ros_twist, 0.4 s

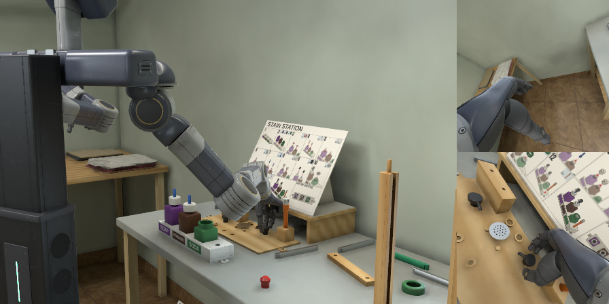R 563 -314 36, 0 0 -100, 100 -3 0, 39, tips 15 20 124, 24 74 125, 7 74 125, -10 40 66, -21 39 60. L 543 457 329, 0 0 -100, -100 0 0, 96, tips 15 12 123, 21 -106 124, 4 -106 125, -13 -107 122, -28 -104 102. Base. Camera -936 -930 564, 88 44 -17, 45 -89 0

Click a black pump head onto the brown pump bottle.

right_twist: {linear: {x: 0.003, y: -0.001, z: -0.005}, angular: {x: 0.00, y: 0.00, z: 0.00}}
right_gripper: {position: 0.024}
right_thumb: {thumb_x: -0.001, thumb_y: 0.018, thumb_z: 0.001}
right_index: {index_x: 0.002, index_y: -0.021, index_z: 0.002}
right_middle: {middle_x: 0.000, middle_y: -0.022, middle_z: 0.001}
right_ring: {ring_x: 0.000, ring_y: 0.000, ring_z: 0.000}
right_little: {little_x: 0.000, little_y: 0.000, little_z: 0.000}
left_twist: {linear: {x: 0.000, y: 0.000, z: 0.000}, angular: {x: 0.00, y: 0.00, z: 0.00}}
left_gripper: {position: 0.096}
left_thumb: {thumb_x: 0.000, thumb_y: 0.000, thumb_z: 0.000}
left_index: {index_x: 0.000, index_y: 0.000, index_z: 0.000}
left_middle: {middle_x: 0.000, middle_y: 0.000, middle_z: 0.000}
left_ring: {ring_x: 0.000, ring_y: 0.000, ring_z: 0.000}
left_little: {little_x: 0.000, little_y: 0.000, little_z: 0.000}
cmd_vel: {linear: {x: 0.000, y: 0.000}, angular: {z: 0.000}}
